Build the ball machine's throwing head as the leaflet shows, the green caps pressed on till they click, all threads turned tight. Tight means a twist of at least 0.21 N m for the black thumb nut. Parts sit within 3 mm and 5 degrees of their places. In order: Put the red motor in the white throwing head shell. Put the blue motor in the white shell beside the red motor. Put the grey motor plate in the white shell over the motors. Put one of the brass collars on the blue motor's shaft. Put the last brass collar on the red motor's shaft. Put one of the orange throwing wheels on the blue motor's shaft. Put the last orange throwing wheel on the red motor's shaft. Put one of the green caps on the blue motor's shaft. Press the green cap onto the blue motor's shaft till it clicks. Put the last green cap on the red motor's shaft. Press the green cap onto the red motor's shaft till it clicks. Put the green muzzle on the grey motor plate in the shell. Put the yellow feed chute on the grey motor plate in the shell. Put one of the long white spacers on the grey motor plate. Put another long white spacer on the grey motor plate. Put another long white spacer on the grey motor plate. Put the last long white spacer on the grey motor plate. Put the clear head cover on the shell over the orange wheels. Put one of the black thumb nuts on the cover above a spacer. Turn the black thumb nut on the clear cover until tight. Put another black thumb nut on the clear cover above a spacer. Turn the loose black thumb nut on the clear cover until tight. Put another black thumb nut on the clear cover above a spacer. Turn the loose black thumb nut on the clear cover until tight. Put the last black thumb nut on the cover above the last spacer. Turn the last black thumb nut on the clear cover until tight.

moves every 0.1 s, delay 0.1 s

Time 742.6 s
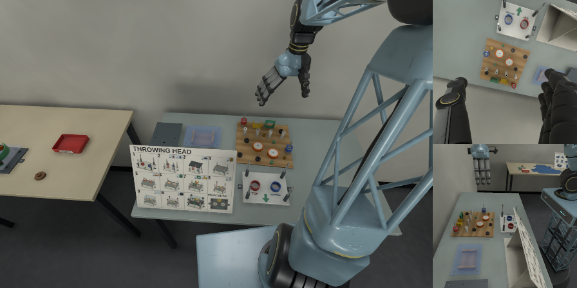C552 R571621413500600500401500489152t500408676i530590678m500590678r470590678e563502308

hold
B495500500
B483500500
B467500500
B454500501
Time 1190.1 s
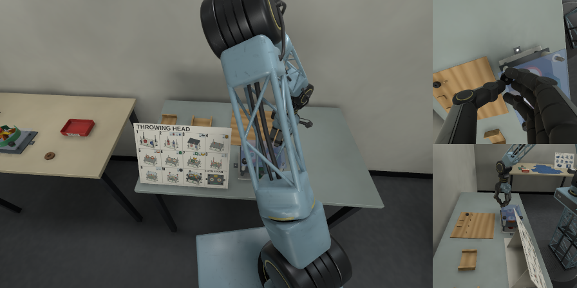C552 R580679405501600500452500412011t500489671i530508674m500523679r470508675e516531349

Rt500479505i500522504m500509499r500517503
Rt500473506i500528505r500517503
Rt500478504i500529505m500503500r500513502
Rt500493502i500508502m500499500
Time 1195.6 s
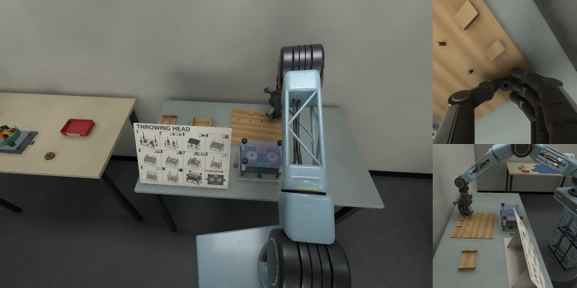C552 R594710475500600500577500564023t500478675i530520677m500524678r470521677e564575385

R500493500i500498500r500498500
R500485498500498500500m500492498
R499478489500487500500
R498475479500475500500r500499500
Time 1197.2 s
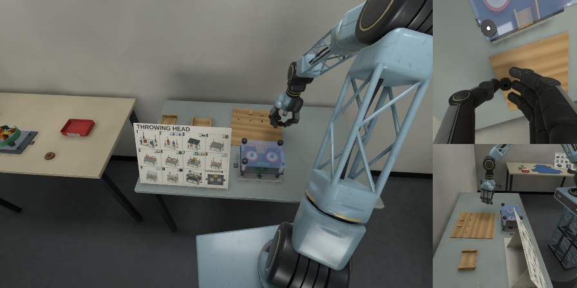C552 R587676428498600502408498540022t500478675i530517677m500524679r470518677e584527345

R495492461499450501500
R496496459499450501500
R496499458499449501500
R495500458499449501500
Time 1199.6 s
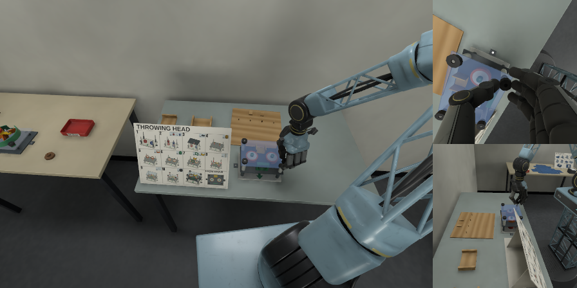C552 R580677374502600495530495405022t500478675i530516677m500523679r470518677e609518311

R499501500e510505499
R500502500e510506500
R500504500e510507501
R500504500e511507501
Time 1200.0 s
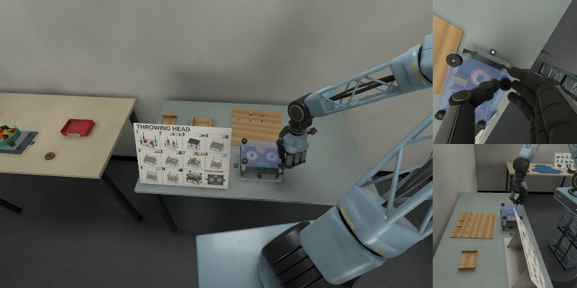C552 R580677374502600495530495405022t500478675i530516677m500523679r470518677e613520310

R500503500e511507501
R500503500e510506501
hold
hold
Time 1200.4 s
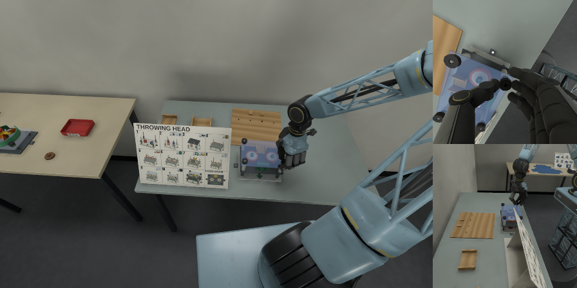C552 R580678374502600495530495405022t500478675i530516677m500523679r470518677e617523311

hold
hold
hold
R500502500503500501500m500489496r500499500
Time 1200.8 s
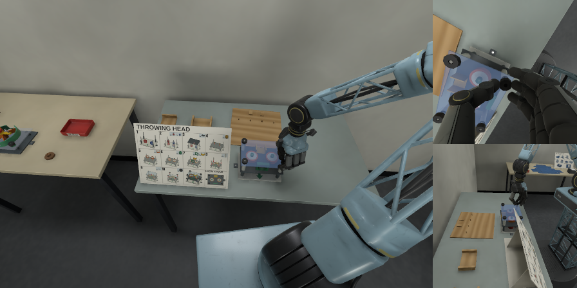C552 R580679374502600495530495405022t500478675i530516677m500523679r470518677e618523311

R500504499505500502500t500506499
R499504498i500499499
R499504499501502501500
R499503500500511500500m500491497
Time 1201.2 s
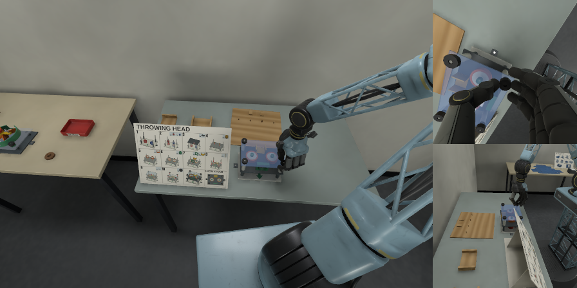C552 R580680374500600500530500405022t500477676i530516677m500522678r470517677e617523310

R499501500500522500500t500505498i500501500m500492498r500501500
R499501500500536500500m500493498
R500502500500547500500t500504499i500502501
R500501500500552500500t500505499i500501501m500492498
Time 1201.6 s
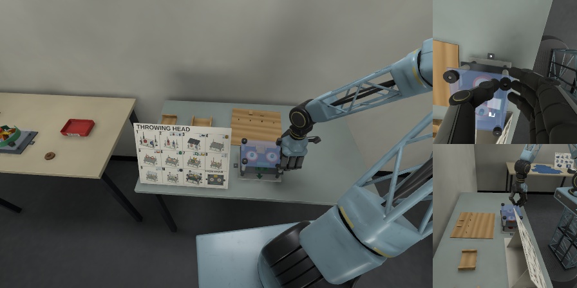C552 R580680374500600500492500400022t500478676i530516676m500523678r470518677e612520311

R500501500500553500500t500507498i500499500m500491497r500499500
R500501500500553500500t500508498
R500501500500554500500t500507498
R500501500500555500500t500506498m500492498
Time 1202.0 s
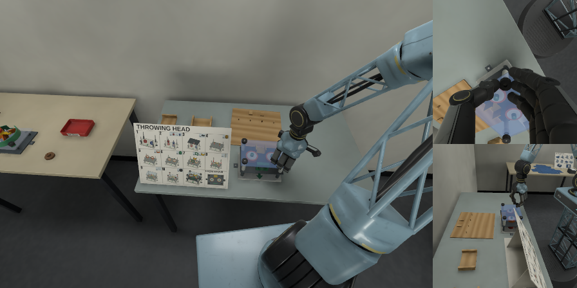C552 R580680374500600500425500434021t500478676i530516677m500522678r470517677e600515313

R500501500499555500500t500505498i500501500r500501500
R500500500499555500500t500504499m500493498
R500500500500555500500
R500501500500555500500t500505499m500491498e480496505
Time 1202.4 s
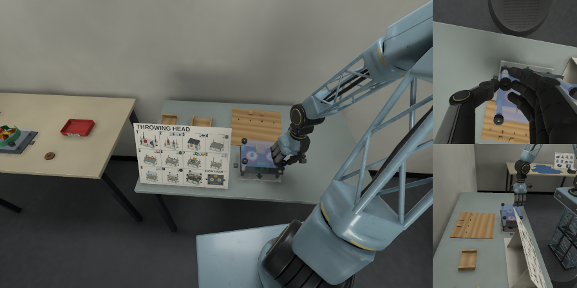C552 R580680374500600500402500518022t500478676i530516677m500523678r470518677e587511316

R500501500500555500500t500506498i500499500r500499500
R500500500500555500500
R500500500500555500500
R500501500500554500500
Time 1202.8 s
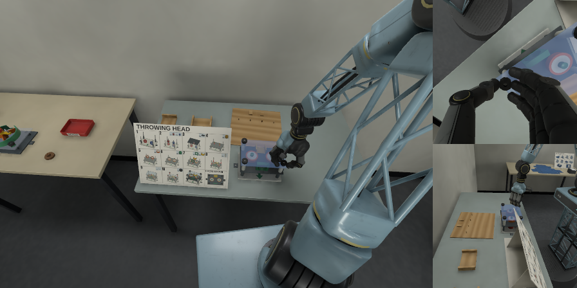C552 R580680374500600500436500577021t500478676i530516677m500522678r470517677e581509318

R500501500499554500500t500505499i500501500m500493498r500501500
R500500500499554500500t500504499
R500500500500554500500m500494498
R500500500500554499500t500504499i500501500r500501500
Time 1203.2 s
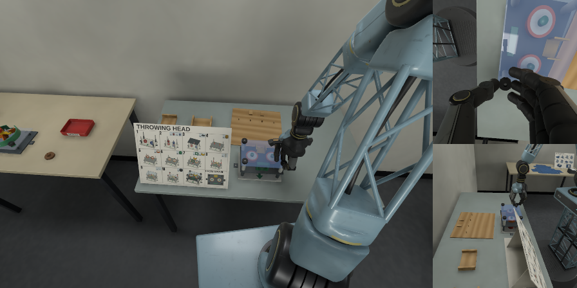C552 R580680373500600500510500599022t500477676i530516677m500522678r470518677e573508320

R500501500500555499500m500493498
R500501500500555500500
R500500500500554500500t500505498
R499500500500554500500t500506498e484501506
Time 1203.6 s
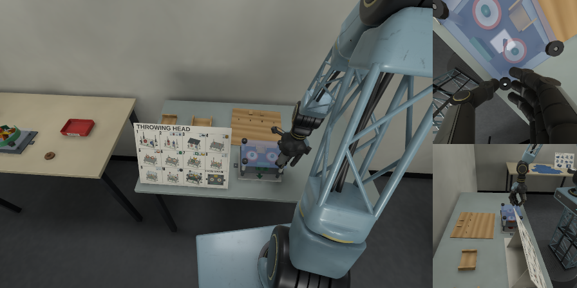C552 R580680373500600500579500562022t500477676i530517677m500522678r470518677e565508322

R499500501500554500500
R500500501500554500500i500499500m500492498r500499500
R500500501499554500500t500507498
R500500501499554499500
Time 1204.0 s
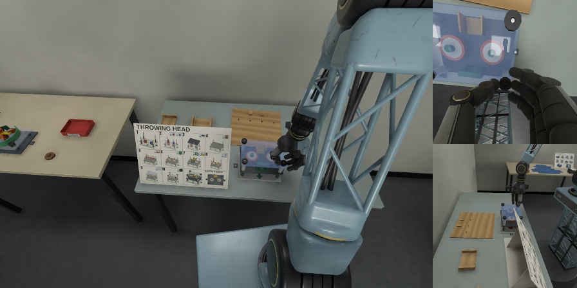C552 R580680374499600500599501487022t500477676i530517677m500522678r470518677e557509324

R500500501500554499500
R500500501500555499500t500506498m500493498
R500500501500555500500t500504499i500501501m500493498
R500500501500554500500m500494498r500501501e482504505
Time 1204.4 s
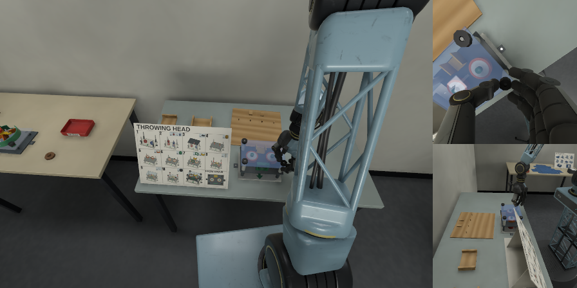C552 R580680374500600500560500420021t500478676i530516677m500522679r470518677e548510327

R501500500500554500500t500503499m500494498
R501500500500554500500t500502499i500501500m500495498r500502500
R500500501499554500500i500501500
R501500500499554500500t500502499m500496499r500501500
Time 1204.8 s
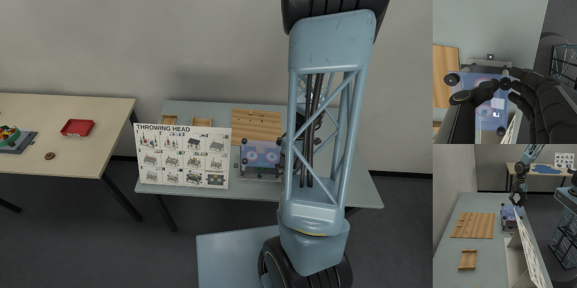C552 R580680374500600500484500401022t500477676i530517678m500523679r470519678e540512329

R501500500499548499500m500494498e469511509
R500500500500538499500t500505498i500499499m500493498r500499500e461515511
R500500500500524499500t500507498i500498499m500492498r500498499e466515510
R500500501500510500500
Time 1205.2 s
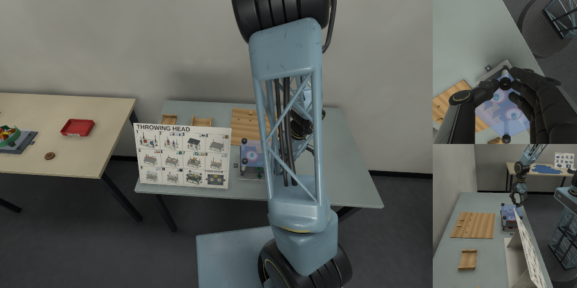C552 R580680374500600500428500430022t500477676i530517677m500523678r470519678e527516333

R501500500500502500500t500507498m500492498
Rr500499500
Rm500492498
R500500500t500505498m500493498
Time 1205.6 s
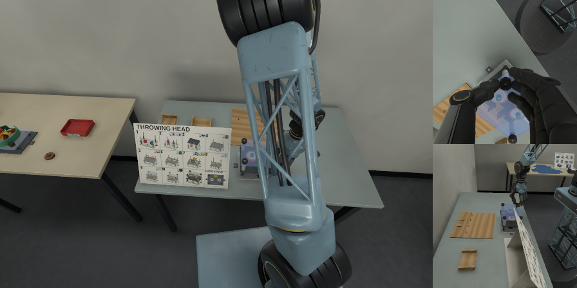C552 R581680374500600500425500434021t500478676i530516677m500523679r470518677e523518335

Rt500504499
Rt500503499i500501500r500501500
Rm500494498
Rt500502499m500497499
Rt500501500i500499500m500500501r500499500
Rt500499500i500501500m500501500r500500499
Rr500501500
Ri500502500m500501499r500502500
Rt500498500i500502500m500502500r500503501
Rt500494500i500506501m500505500r500506501
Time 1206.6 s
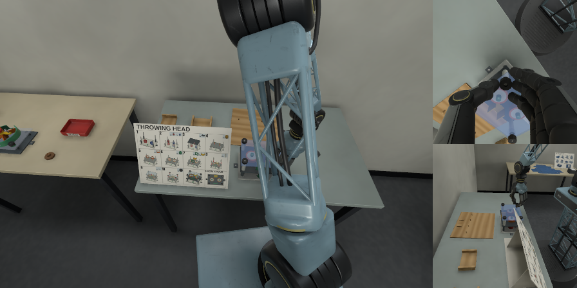C552 R580680374500600500426500433025t500476676i530518677m500525679r470519677e523518335

Rt500493500i500507501m500504500r500506501
Rt500495500i500507501m500502500r500506501
Rm500499499
Ri500503500
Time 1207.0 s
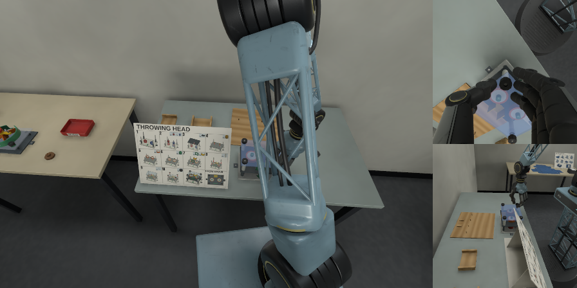C552 R580680374500600500426500433034t500471676i530526678m500528679r470526678e523518335

hold
R500499500500494500500i500501500r500501500e497501501
R500499500500483500500
R499499500500469500500
R500499500500457501500
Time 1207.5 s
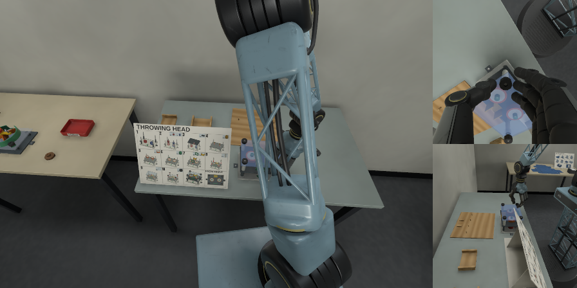C552 R580680374500600500433500425034t500470676i530527678m500527678r470527678e523518335

R499498499500450501500
R499499500500448500500
R499499500501448500500
R500500500500447500500
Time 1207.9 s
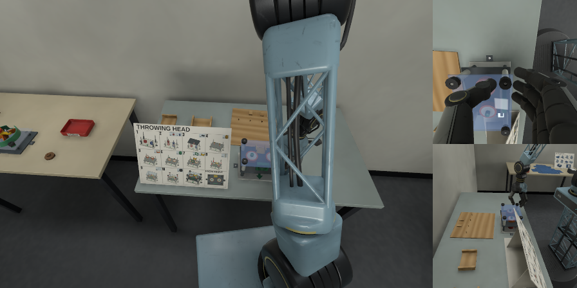C552 R580680374500600500496500400034t500470676i530527678m500527678r470527678e532514331

R500500499500446501500
R500500499500446501500
R500499499500446500500
R500499499500446500500
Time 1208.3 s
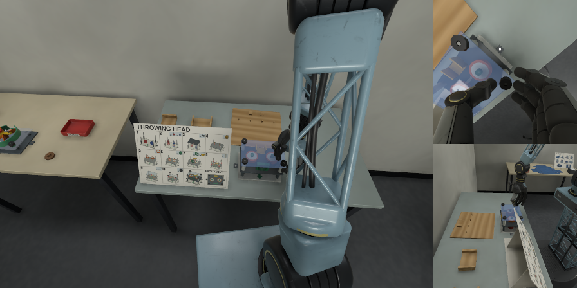C552 R580680374500600500568500426034t500470676i530527678m500527678r470527678e543511328

R500500499500446501500
R501500499500446501500
R501500499500446501500
R500500500500446500500
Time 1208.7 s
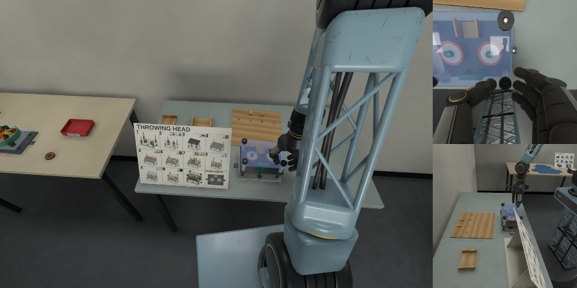C552 R580680373500600500600500497034t500470676i530527678m500527678r470527678e551509325

R501500500501446500500
R501500500500446501500
R501500499500446501500
R500500500500446500500
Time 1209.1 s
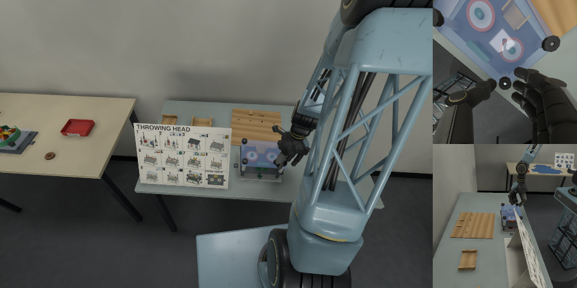C552 R580680373500600500572500570034t500470676i530527678m500527678r470527678e559508323

R500500500500446500500
R501500500500446501500
R501500501500446501500
R501500501500446500500
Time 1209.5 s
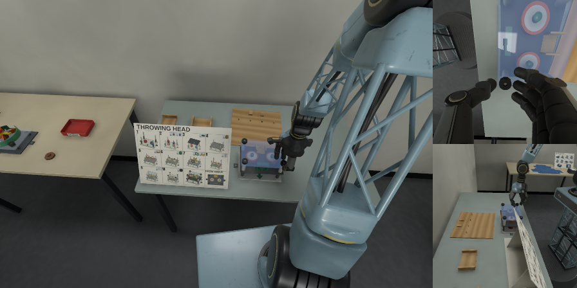C552 R581680373500600500491500600034t500470676i530527678m500527678r470527678e569508321

R500500501500446500500
R500500500500446500500
R500500500500446501500
R499500500500446501500
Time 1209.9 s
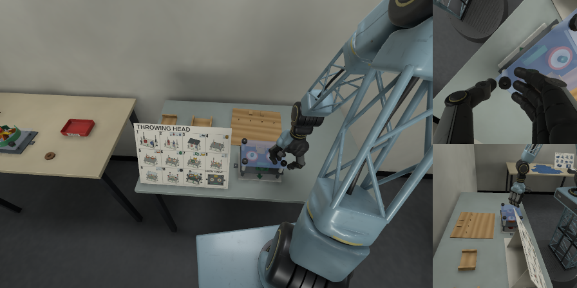C552 R581680374500600500429500570034t500470676i530527678m500527678r470527678e575509319

R500500501500446500500
R500500501500446500500
R499500500500446500500
R499500500500446500500
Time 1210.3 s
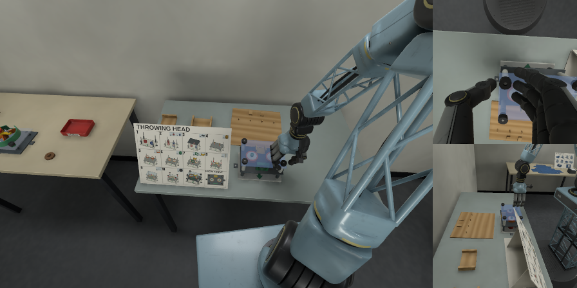C552 R580680374500600500400500498034t500470676i530527678m500527678r470527678e583510318

R499500500500446501500
R500500500500446501500
R500500500500445500500
R499500499501446500500
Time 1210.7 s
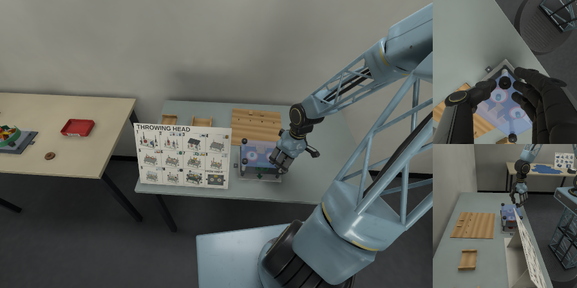C552 R580680374500600499432500427034t500470676i530527678m500527678r470527678e593512315

R499500499500447501500
R500500499500450501500
R500500500500458500500e526511494
R499500500501469500500e528513493
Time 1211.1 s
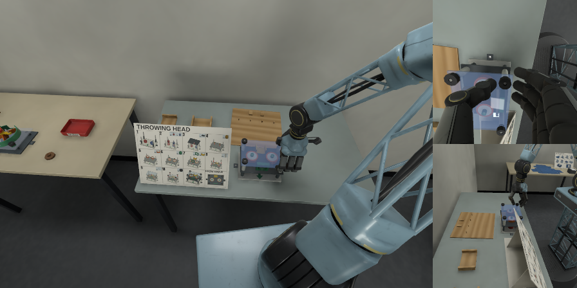C552 R580680374500600500502500400034t500470676i530527678m500527678r470527678e603516313

R499500500500484500500
R501500500500495500500
hold
hold
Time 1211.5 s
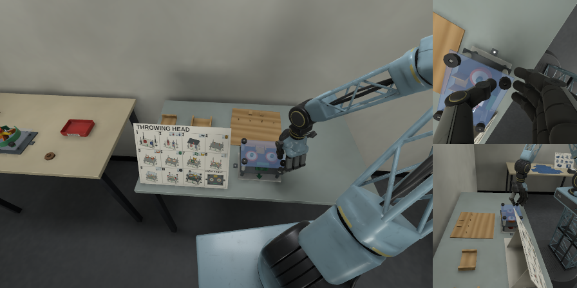C552 R579680374500600500531500405034t500470676i530527678m500527678r470527678e610519311

R500500499
hold
hold
hold
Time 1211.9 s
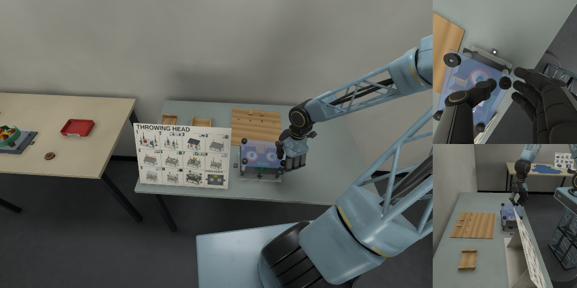C552 R580680374500600500531500405034t500470676i530527678m500527678r470527678e610519311

Rt500503500i500498500m500498500r500498500e505502499
Rt500506500i500496500m500495500r500495500
R500501500i500495500e508505498
Rt500506500i500496500m500495500r500495500e507504499
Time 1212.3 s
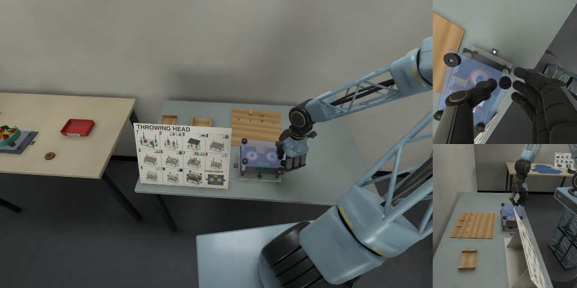C552 R580680374500600500531500405030t500472676i530525678m500526678r470525678e612519311

Rt500501499i500501500m500499500r500501500
Rt500505498i500499499m500498499r500499499
R500500500t500509497i500498499m500495498r500497499
Rt500511496i500495499m500494498r500495499
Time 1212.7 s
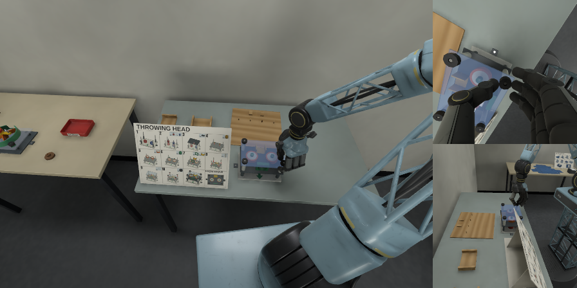C552 R580680374500600500531500405025t500476676i530523678m500524678r470523678e613520310

Rr500496499
Rt500511496i500496499m500492498r500497499
Rr500498499e507504498
Rt500511496i500498499r500498499
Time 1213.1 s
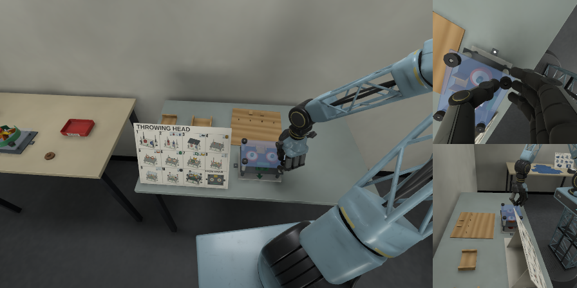C552 R579680374500600500531500405023t500478675i530518677m500524678r470518676e614521310

R501500499500502500500m500491498r500498500
R500500499500512500500i500499500
R500500499500524500500e480489503
R501500499500538500500m500490497
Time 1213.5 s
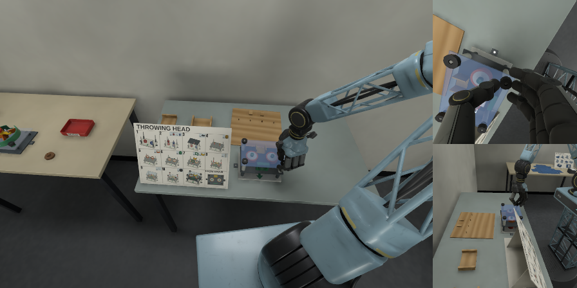C552 R579680374500600500524500403022t500478675i530517676m500524678r470516676e614521310

R501500499500548500500
R501500499500552500500
R501500499500553500500
R501500499500553500500
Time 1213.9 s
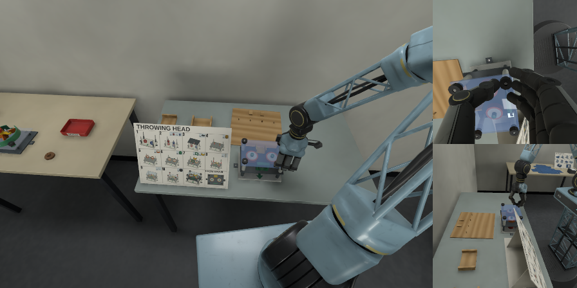C552 R580680374500600500463500407022t500478675i530516676m500523678r470516676e603515313

R501499499500554500500
R501499498499555500500
R500500498499556500500
R500500498500556500500i500499500
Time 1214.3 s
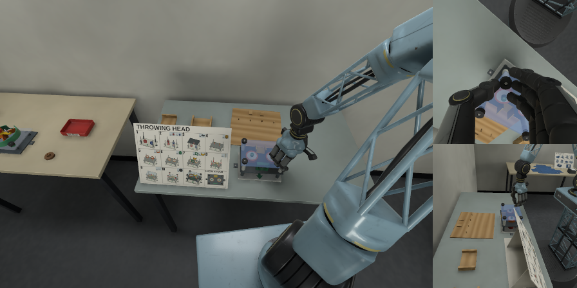C552 R580680374500600500408500460022t500478675i530516676m500523678r470516676e592512315

R500499499500555500500
R499499499500555500500
R499500499499555500500
R499499499499555500500r500499500
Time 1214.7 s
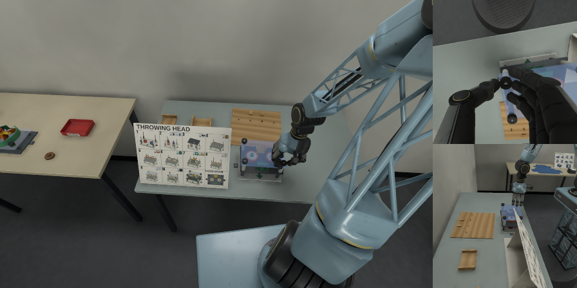C552 R581680374500600500412500547022t500478675i530516676m500524678r470516676e580509318

R499499500500555499500
R498500500500555499500m500490497
R498499500500556500500
R499499500500556500500
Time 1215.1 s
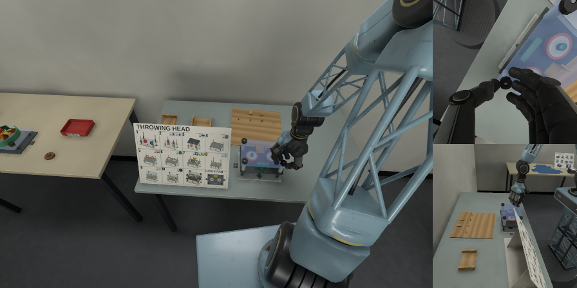C552 R581680373500600500462500593022t500478675i530516676m500523678r470515676e574509320

R499500501500555500500
R498500501500555500500t500511497
R499499501500555499500
R499499502500555499500
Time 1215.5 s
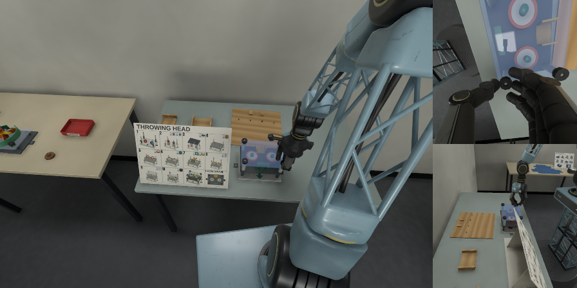C552 R580680373499600500541500591022t500478675i530516676m500523678r470515676e566508322

R499500502500555500500t500510497
R500500502500555500500t500509497i500501500m500491497r500501500
R500499502500556499500t500507498i500502501m500492498r500502501
R500499502500556499500t500507498
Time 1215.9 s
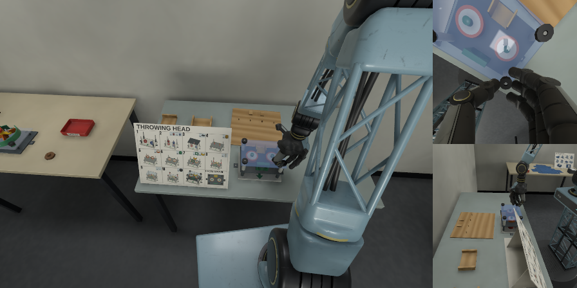C552 R580680373500600500597501526022t500478676i530516676m500524678r470515676e556509324

R500500502500555500500t500506498
R501500502500555500500i500501500r500502500e483502505
R501500502500555499500t500505498i500501500m500493498
R501500501500556499500t500504498i500502500r500502500
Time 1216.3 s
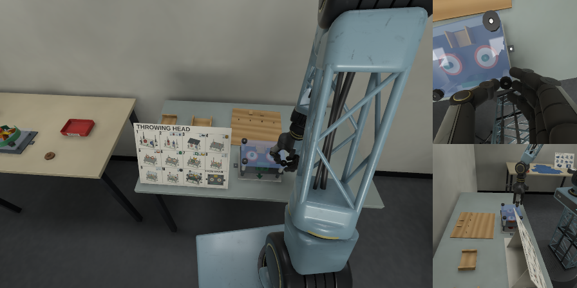C552 R580680373499600500590501457023t500478676i530517677m500524678r470517677e550509326

R501500501500556499500t500505498i500501500r500501500
R501499501500555499500t500508498i500499500m500492498r500499500
R501500501500554500500t500511496i500497499m500491497r500497499
R501500501500555500500t500512496m500490497
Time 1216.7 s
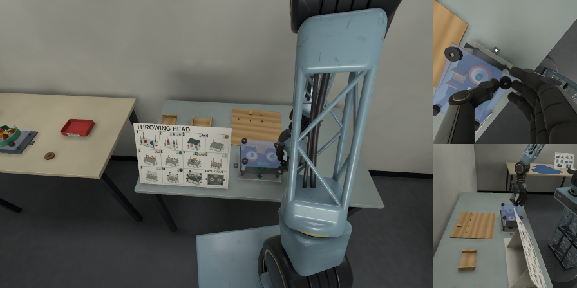C552 R580680374500600500532500405023t500477676i530518677m500523678r470518677e541511328

R501500500499554500500
R501500499499553499500t500510497i500499500
R501500499500546499500t500509497
R500500499500538500500t500508498i500500501m500490497e469513509
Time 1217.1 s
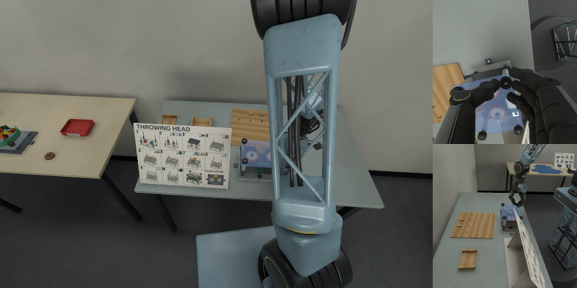C552 R580680374500600500455500411022t500478676i530516676m500524678r470516676e530515332

R500500499500524500500i500501501m500491497r500501501e470513509
R499500499500510500500t500507498
R500500499500502500500t500506498i500501500m500492498
Rt500505498i500502500m500494498r500502500
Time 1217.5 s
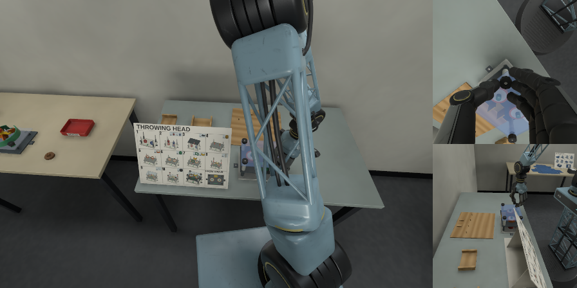C552 R580680374500600500425500434022t500478676i530516677m500523678r470516677e521519335

Rt500503499m500494498r500502500
Rt500501499i500501500m500497499r500501500
Rt500501500i500499500m500501500r500499500
R500500499t500499500i500499500r500499500
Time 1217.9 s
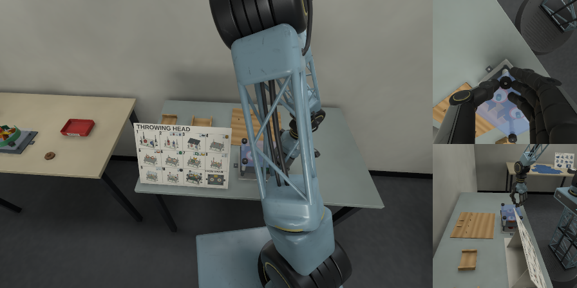C552 R580680374500600500425500434023t500477676i530518677m500523678r470518677e520519335

Ri500501500m500501500r500501500
Rt500499500m500501500
Rt500499500i500502500m500502500r500502500
Rt500495499i500506500m500505499r500506500
Rt500493500i500507501m500504500r500507501
Rt500495500i500507501m500502500r500507501
